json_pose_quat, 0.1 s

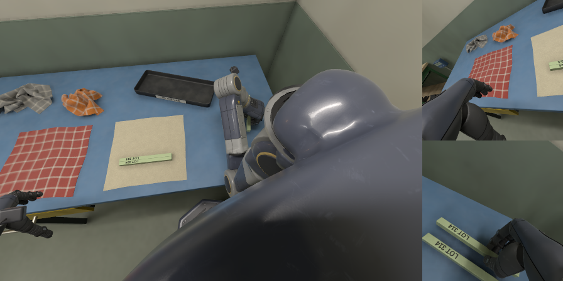R 293 -435 896, 11 -9 -99, -66 -76 0, 8, tips 16 33 124, 20 57 126, 4 56 125, -12 55 121, -28 53 109. L 383 279 999, 0 0 -100, -100 0 0, 96, tips 15 12 123, 21 -106 124, 4 -106 125, -13 -107 122, -28 -104 102. Base. Head -40 62. Camera 81 -41 1452, 36 -30 -88, -64 -77 0
{"right": {"position": [0.293, -0.435, 0.896], "rotation": [0.025, 0.934, -0.349, 0.068], "gripper": 0.008, "thumb": [0.016, 0.033, 0.124], "index": [0.020, 0.057, 0.126], "middle": [0.004, 0.056, 0.125], "ring": [-0.012, 0.055, 0.121], "little": [-0.028, 0.053, 0.109]}, "left": {"position": [0.383, 0.279, 0.999], "rotation": [0.002, 0.707, -0.707, 0.000], "gripper": 0.096, "thumb": [0.015, 0.012, 0.123], "index": [0.021, -0.106, 0.124], "middle": [0.004, -0.106, 0.125], "ring": [-0.013, -0.107, 0.122], "little": [-0.028, -0.104, 0.102]}, "base": [0.000, 0.000, 0.000], "head": [-0.698, 1.083]}

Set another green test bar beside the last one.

{"right": {"position": [0.287, -0.431, 0.896], "rotation": [0.024, 0.934, -0.350, 0.066], "gripper": 0.000, "thumb": [0.017, 0.059, 0.114], "index": [0.020, 0.039, 0.118], "middle": [0.004, 0.048, 0.121], "ring": [-0.012, 0.053, 0.120]}, "left": {"rotation": [0.001, 0.707, -0.707, 0.000]}}
